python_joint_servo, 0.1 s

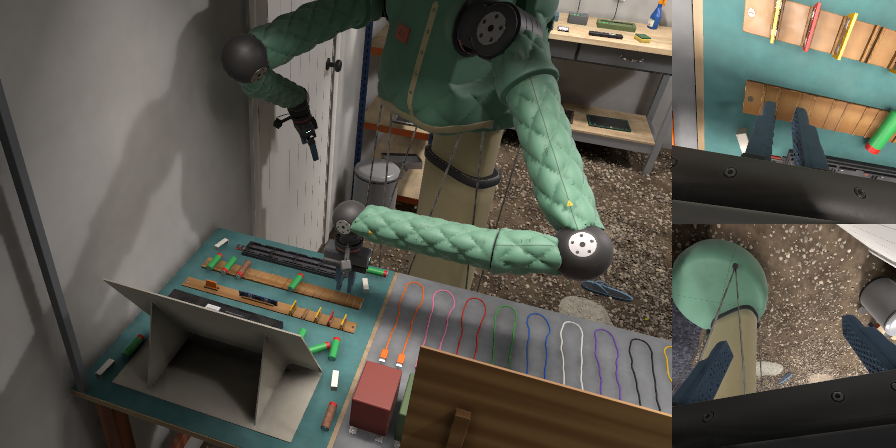R joints 83 -17 146 138 -50 -50 -120, 227 -394 86, -29 0 -96, -18 -98 6, 110. L joints 24 56 -60 123 47 -84 98, 506 270 62, 0 0 -100, 63 -77 0, 18. Torso joints 916. Base. Camera 1153 1152 1004, -47 -68 -57, -84 53 6
right.servo_j([1.454, -0.297, 2.554, 2.414, -0.878, -0.871, -2.103])
right.gripper.move(0.110)
left.servo_j([0.417, 0.985, -1.040, 2.141, 0.823, -1.457, 1.716])
left.gripper.move(0.018)
torso.move(0.916)
base.move(0.000, 0.000, 0.000)

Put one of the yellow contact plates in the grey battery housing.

right.servo_j([1.452, -0.295, 2.553, 2.413, -0.879, -0.872, -2.104])
left.servo_j([0.429, 1.031, -1.007, 2.079, 0.881, -1.411, 1.627])
